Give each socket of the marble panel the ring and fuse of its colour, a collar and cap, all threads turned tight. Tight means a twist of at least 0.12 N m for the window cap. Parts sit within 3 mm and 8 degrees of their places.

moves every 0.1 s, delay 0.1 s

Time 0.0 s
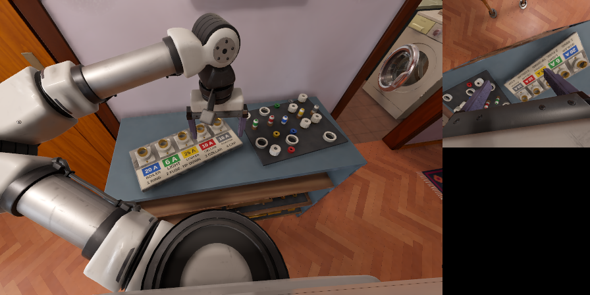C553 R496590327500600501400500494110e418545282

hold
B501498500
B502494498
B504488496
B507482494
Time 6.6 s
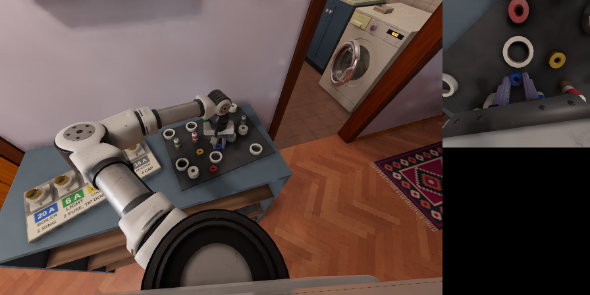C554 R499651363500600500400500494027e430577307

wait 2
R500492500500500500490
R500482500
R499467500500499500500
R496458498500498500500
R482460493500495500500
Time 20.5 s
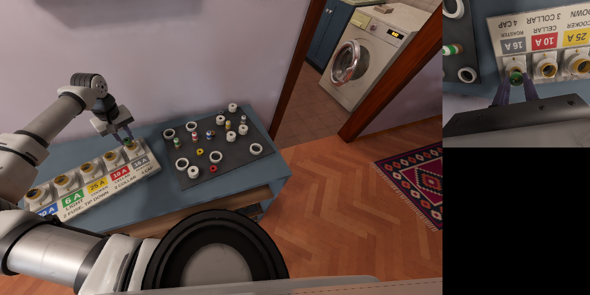C554 R413630355500600500426500432026e411568263

R451500465500495500500
R452500466500495500500
R452500466500495501500
R452500465500495501500
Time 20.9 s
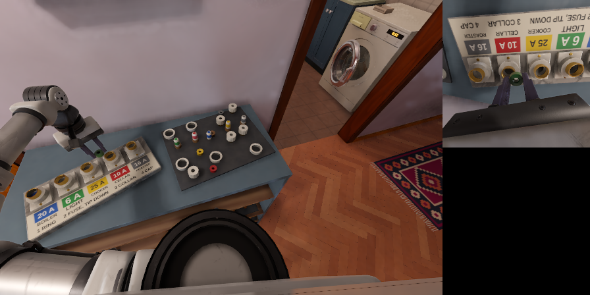C554 R390630339501600500432500427026e410568251

R452500466500496500500
R457500469500496500500
R465500474500497500500
R475500481500497501500
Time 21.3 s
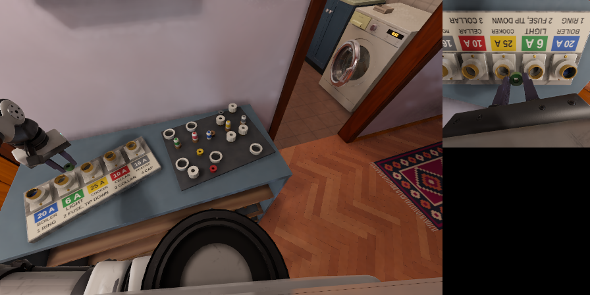C554 R373630327501600500436501423026e410569244

R483500488
R491500495
hold
hold
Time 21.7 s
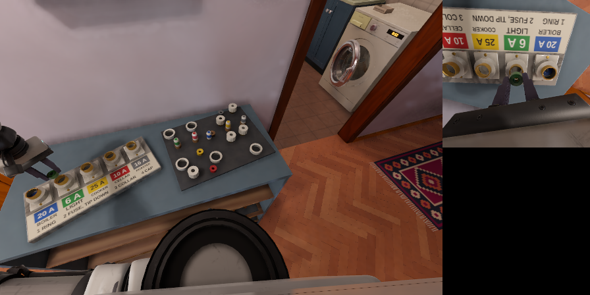C554 R363630320500600500438500421026e410569242

R501500500
R501501500
R500506500
R500511500
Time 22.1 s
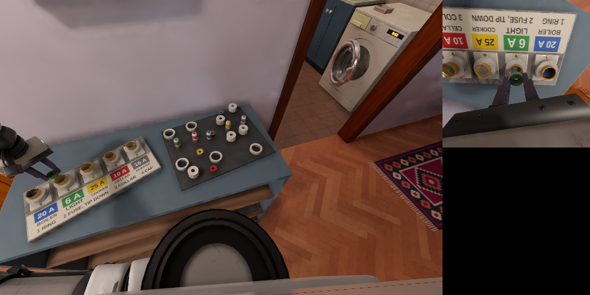C554 R363631320500600500438500421026e410569242

R501514500
R501513501
R500511501
R500509500
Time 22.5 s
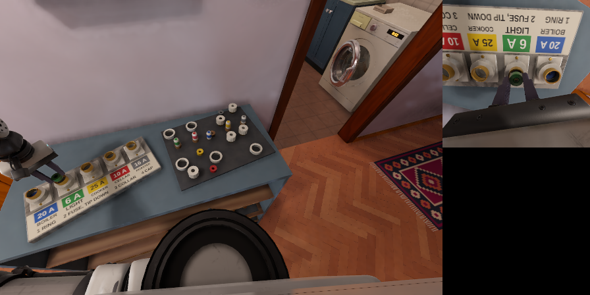C554 R363636320500600500438500421026e410572242

R500506500
hold
hold
hold
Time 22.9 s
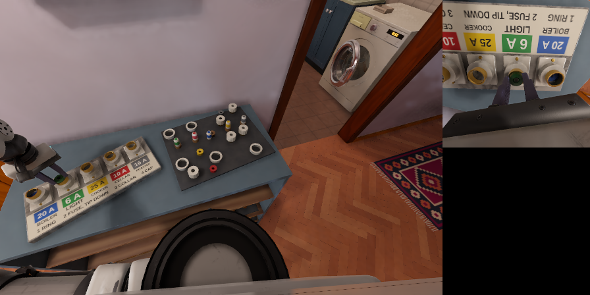C554 R363638320500600500438500421026e410573242

R500500500500500500512
hold
hold
hold
hold
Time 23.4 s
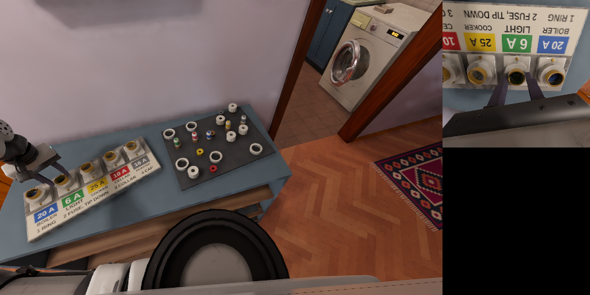C554 R363638320500600500438500421038e410573242

hold
R502492500
R506486502
R520482506
R535485511
R545489515
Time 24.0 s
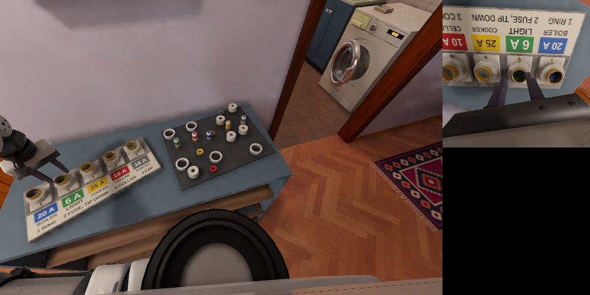C554 R365635321500600500438500421038e410570241

R550495516
R553499517
R553500517
R553500517
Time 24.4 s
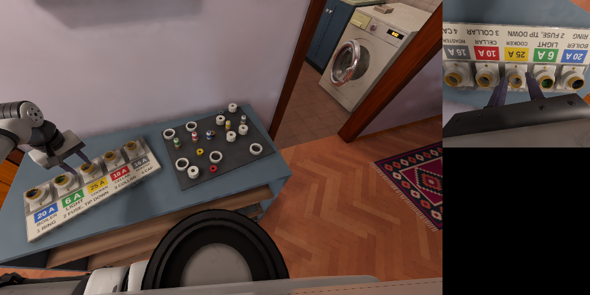C554 R384631327499600500438500421038e410567240

R553500517
R553500517e499500514
R553500517e499501517
R553500517e499501519
